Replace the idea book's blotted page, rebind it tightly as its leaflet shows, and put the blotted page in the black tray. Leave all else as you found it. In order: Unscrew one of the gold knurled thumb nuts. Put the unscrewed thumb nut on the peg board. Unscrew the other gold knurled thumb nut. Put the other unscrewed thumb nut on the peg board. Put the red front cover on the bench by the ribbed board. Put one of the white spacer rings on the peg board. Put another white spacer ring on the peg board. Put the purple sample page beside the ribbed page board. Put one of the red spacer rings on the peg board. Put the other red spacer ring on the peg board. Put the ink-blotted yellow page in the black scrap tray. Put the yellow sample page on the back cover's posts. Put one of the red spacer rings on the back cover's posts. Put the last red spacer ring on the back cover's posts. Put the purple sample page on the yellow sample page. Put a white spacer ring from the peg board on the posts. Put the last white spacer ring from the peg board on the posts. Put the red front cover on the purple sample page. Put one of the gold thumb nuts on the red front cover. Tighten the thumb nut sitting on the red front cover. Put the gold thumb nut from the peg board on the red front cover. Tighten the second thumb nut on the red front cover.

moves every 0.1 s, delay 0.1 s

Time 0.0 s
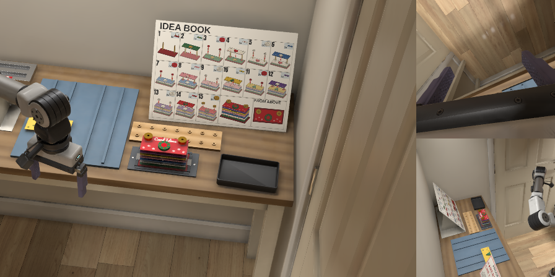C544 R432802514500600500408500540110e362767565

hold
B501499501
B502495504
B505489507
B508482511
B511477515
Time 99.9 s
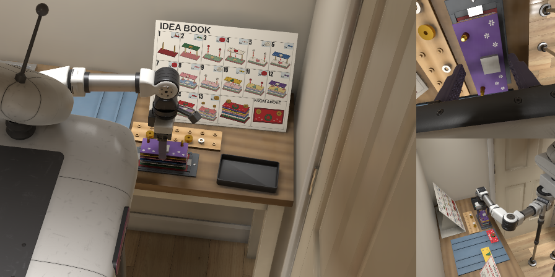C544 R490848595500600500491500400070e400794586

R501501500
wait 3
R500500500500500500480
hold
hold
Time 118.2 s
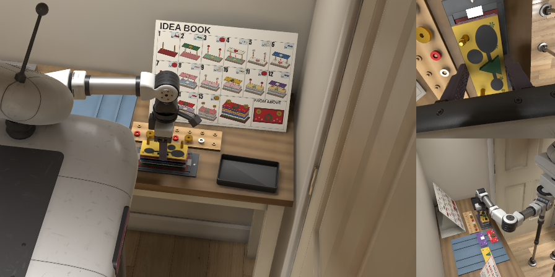C544 R490850595500600500491500400057e400796586

R500476499
R508479498
R521485497
R534493494
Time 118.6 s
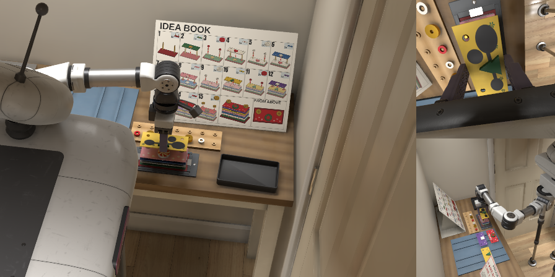C544 R491841595500600500491500400057e402791586

R544498492500501500500
R549500491
R551502491
R551504491
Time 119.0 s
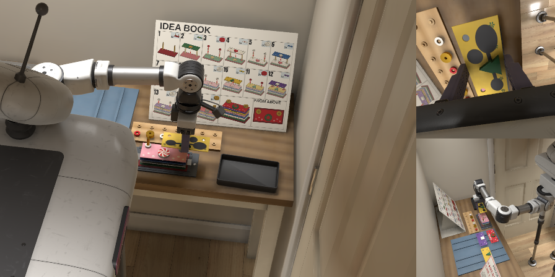C544 R508839592500600500490500401057e418789589

R551506491e550506499
R551508491500501499500
R550511491
R548514491
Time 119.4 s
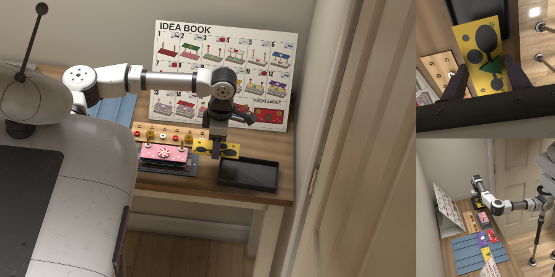C544 R528842589500600499489499401057e439791589

R546518491501501500500
R537521494
R525522496
R512517499
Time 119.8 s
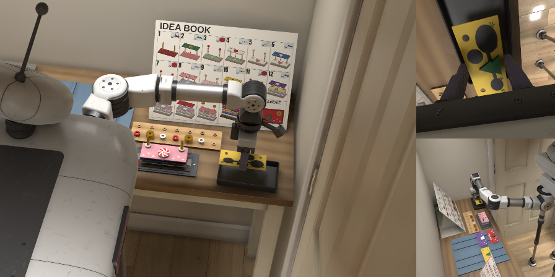C544 R547848586499600500488500401057e457794585

R505509499
hold
R500500500
hold
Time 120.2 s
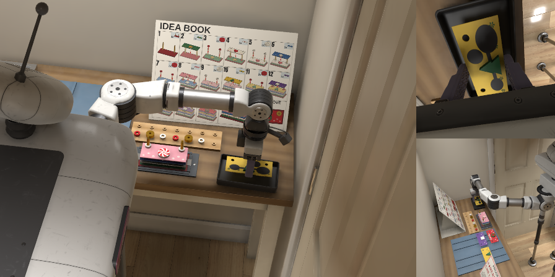C544 R550853585500600500488500401057e460796584

hold
R500510501
R501519501
R501522501
R500516500
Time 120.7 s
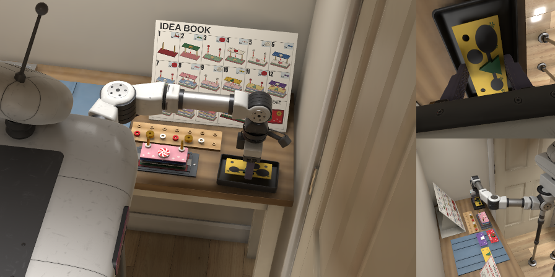C544 R550857586500600500488500401057e460798584

R500508500
hold
hold
R500500500
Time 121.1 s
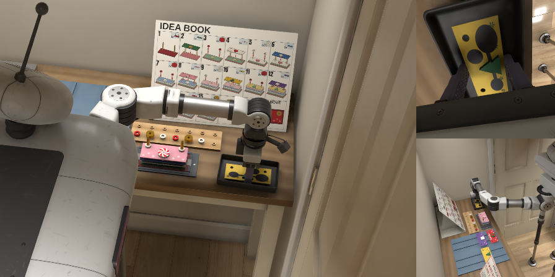C544 R550861586500600500488500401057e460800584

R500500500500500500510
R500500500500500500504
hold
hold
hold
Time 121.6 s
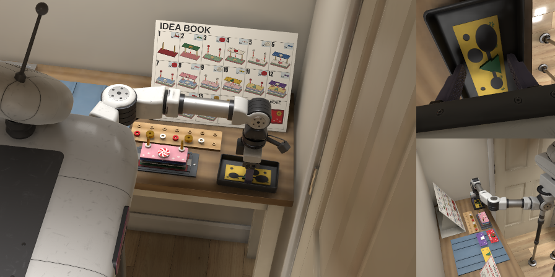C544 R550861586500600500488500401065e460800584

hold
R500498500
R500488500
R498476501500500500513
R487467504
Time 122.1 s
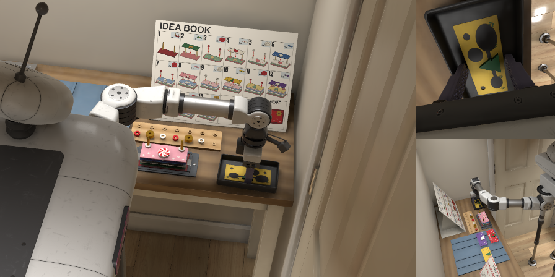C544 R550859586500600500488500401061e460799584

R474465507
R461471511
R452479513
R447487514
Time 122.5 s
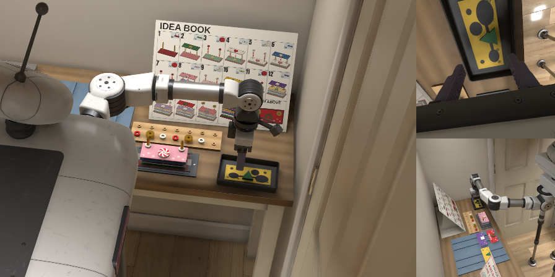C544 R541846588500600501488501401074e451792586

R445490515
R444493515e447502505
R444494515e447503502
R444497515e446501498
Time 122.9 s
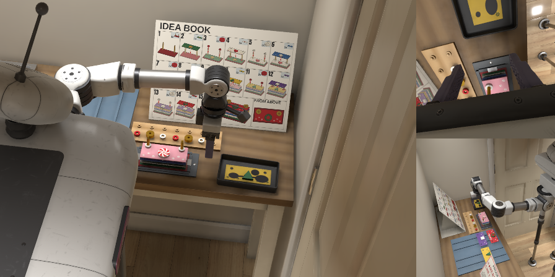C544 R519841594500600501488501401074e429790589

R444498516499499500500e448501495
R444499515
R445500515
R445501515500500501500
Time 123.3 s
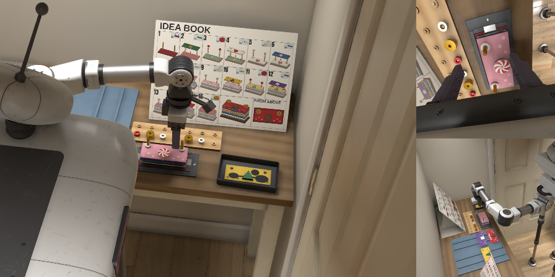C544 R496840599501600500489500401074e407791587

R444501516
R444501516
R444502515
R444503515
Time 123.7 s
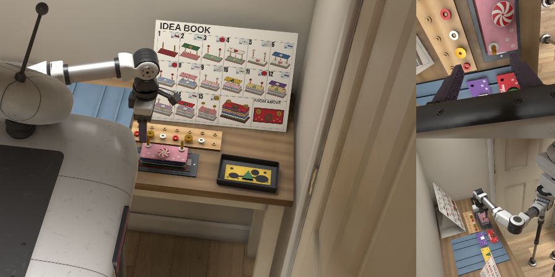C544 R473841605500600500489500401074e387792580

R444504515500499500500
R445505515
R445505515
R445506515e469509474
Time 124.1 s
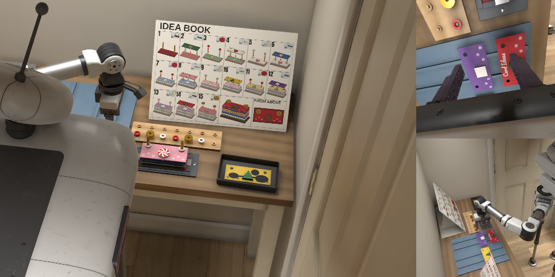C544 R451842611501600500490500401074e371795570

R444507515e474510476
R445508515500499501500
R445509515
R446511515
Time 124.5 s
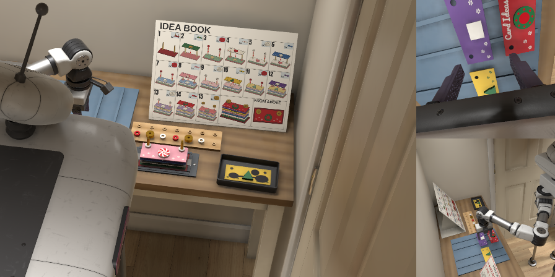C544 R428845617501600500490500400074e359798559

R448513513
R459515510
R471516508
R486511504
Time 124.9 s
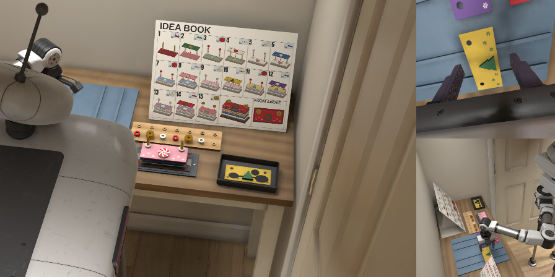C544 R407850622500600500491500400074e353801551

R495504502
R500500500
hold
R500501500
R502507502
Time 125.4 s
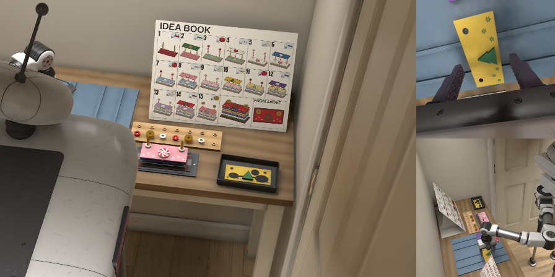C544 R404853623500600500491500400074e352802550

R505514503
R504516502
R502513501
R500507500500501500500
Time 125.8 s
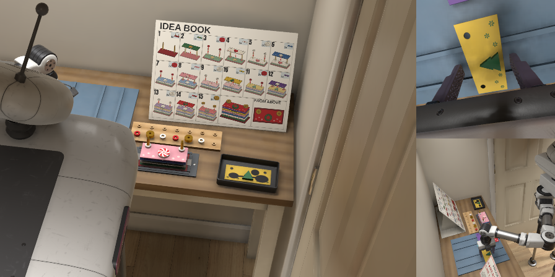C544 R405857624500600500491500400074e352804551

hold
hold
R500499500500500500476
hold
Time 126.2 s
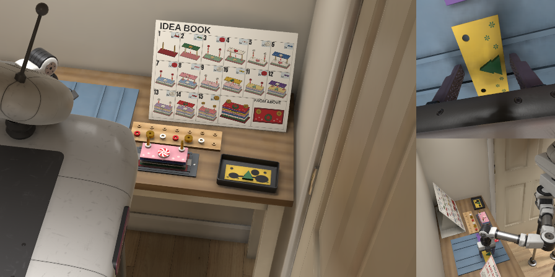C544 R405859624500600500490500401074e352805551

R500500500
hold
hold
hold
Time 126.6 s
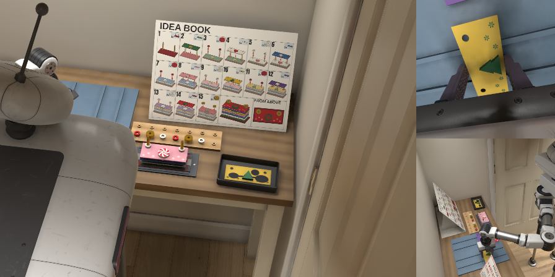C544 R405859624500600500490500401057e352805551

hold
R500500500500500500491
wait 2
R500497500
R502493500
R511484496
R523478492
R537476487
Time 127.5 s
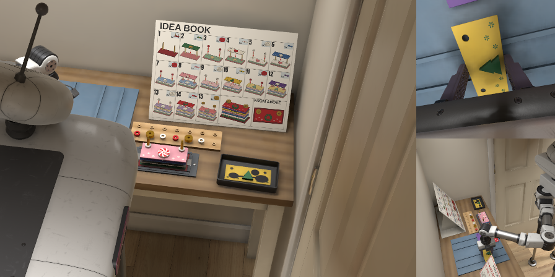C544 R407856623500600500490500401057e353803551

R546480484e513492516
R550484482e516494519
R551487482e517495520
R551487482
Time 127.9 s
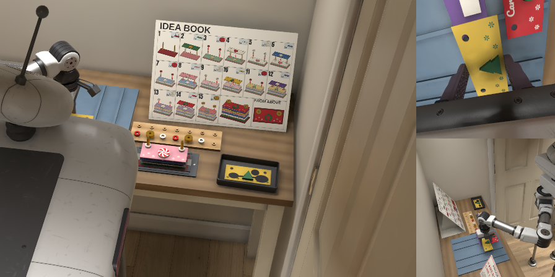C544 R424848617500600500490500401057e358800557

R552490482
R552491482
R552491481
R552491481
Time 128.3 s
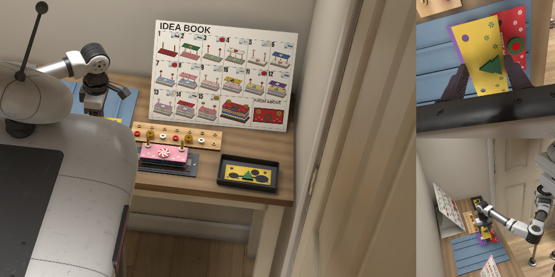C544 R445843610499600500490500401057e367796567

R552492482
R553493482
R552494481
R552494481
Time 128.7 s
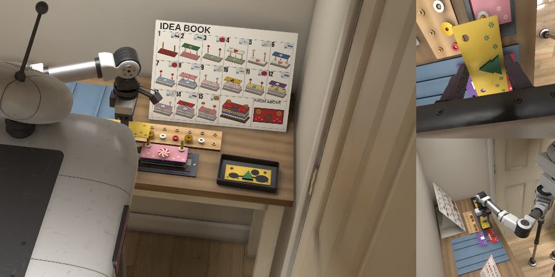C544 R466840603499600500490500401057e381792577

R550495482
R542498485e535499513
R531501489
R517505494
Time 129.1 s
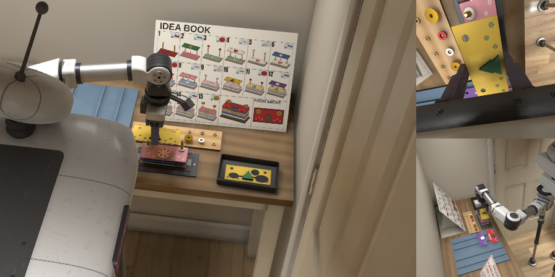C544 R486838596499600500490500401057e398789584

R506509498
R500512500
R499512501
R500510500
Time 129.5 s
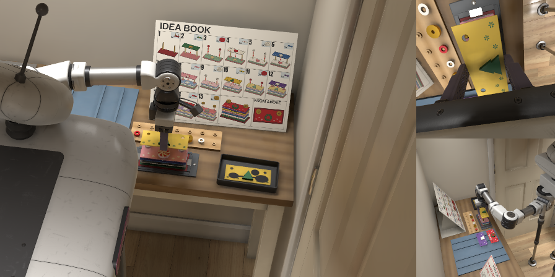C544 R490841595500600500490500401057e401791586

R500508500
hold
hold
hold
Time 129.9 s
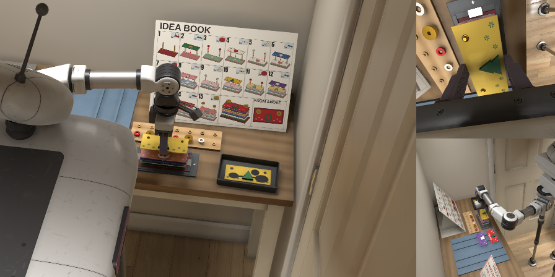C544 R490844595500600500490500401057e401793586

R500500500500499500500
hold
R500501501
R500503501
R500505500
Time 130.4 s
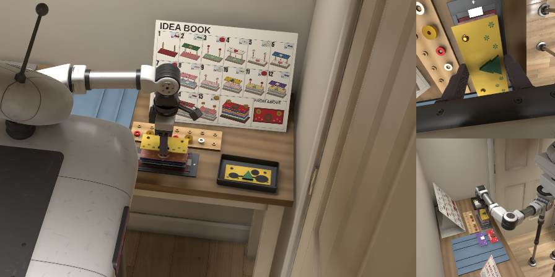C544 R490845595500600500491500400057e401793586

R500506500
R500506500
R500506500
R500505500
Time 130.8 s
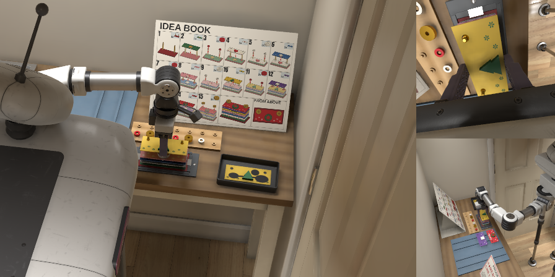C544 R490847595500600500491500400057e401794586

R500506500
R500506500
R500506500
R500505500
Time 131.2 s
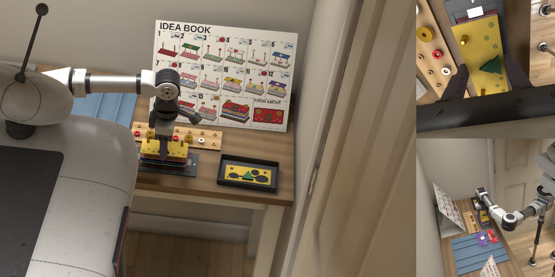C544 R490849595500600500491500400057e401795586

R500504500
hold
hold
R500500500500500500513
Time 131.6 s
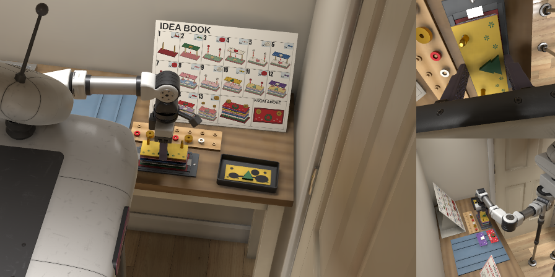C544 R490851595500600500491500400057e401796586

hold
hold
hold
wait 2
R500499500
